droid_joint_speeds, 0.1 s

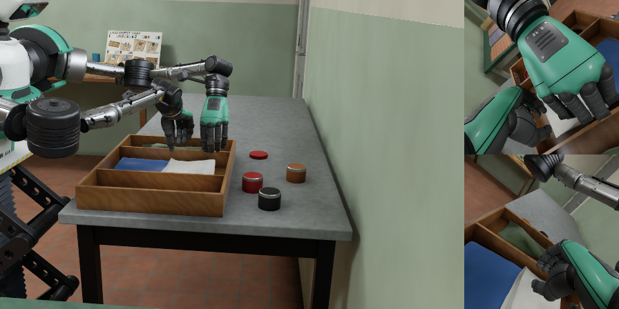R joints 86 20 -81 91 97 -51 -27, 461 139 932, 1 18 -98, 0 98 18, 23, tips 15 28 125, 21 65 125, 4 65 126, -12 66 122, -28 68 109. L joints 81 35 -63 76 93 -87 -53, 563 137 933, 0 19 -98, 0 98 19, 23, tips 15 -28 124, 21 -66 126, 4 -66 125, -12 -66 121, -27 -68 109. Torso joints 226. Base. Camera 740 -1109 1325, -8 95 -32, 99 10 3

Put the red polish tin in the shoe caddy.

[0.23, 0.11, 0.03, 0.14, -0.03, -0.21, 0.34, 0.53, 0.000, -0.054, 0.000, 0.000, 0.060, 0.000, 0.000, 0.046, 0.000, 0.000, 0.035, 0.000, 0.000, 0.055, 0.000, 0.06, 0.22, 0.10, 0.03, 0.24, 0.00, 0.00, 0.52, 0.000, 0.055, 0.000, -0.004, -0.056, 0.000, 0.000, -0.050, 0.000, 0.000, -0.036, 0.005, 0.000, -0.051, 0.000, 0.001, 0.000, 0.000, 0.00]
